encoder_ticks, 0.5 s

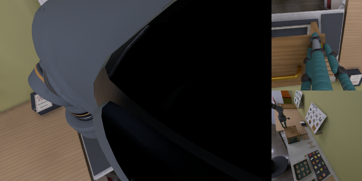R joints -95 69 27 102 -16 61 150, 373 315 212, 0 0 -100, -64 77 0, 35. Torso joints 857. Base. Camera 192 273 670, 53 -19 -82, -46 -89 -9
966,2834,2353,3205,1861,2738,3759,35,857,0,0,2048

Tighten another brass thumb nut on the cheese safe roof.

1032,2754,2323,3256,1868,2711,3085,35,856,0,0,2048
